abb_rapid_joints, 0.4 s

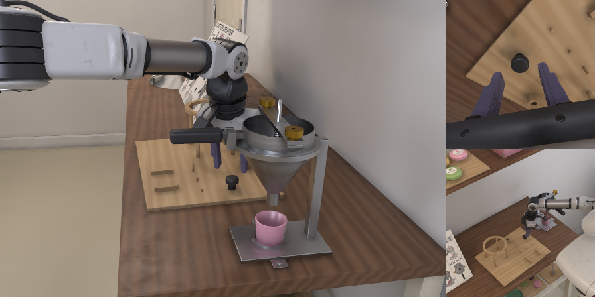R joints 66 105 -95 107 -74 69 159, 738 -66 70, 11 18 -98, -86 51 -1, 46. Torso joints 632. Camera 554 -842 429, 19 90 -38, 98 -20 2
MoveAbsJ [66.0,104.6,-95.5,107.0,-73.6,69.2,158.7], vmax, fine, tool0;
g_MoveTo 46.3;
Set_torso [631.8];

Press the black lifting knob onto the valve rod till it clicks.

MoveAbsJ [65.5,104.1,-96.3,106.8,-74.3,68.6,158.8], vmax, fine, tool0;
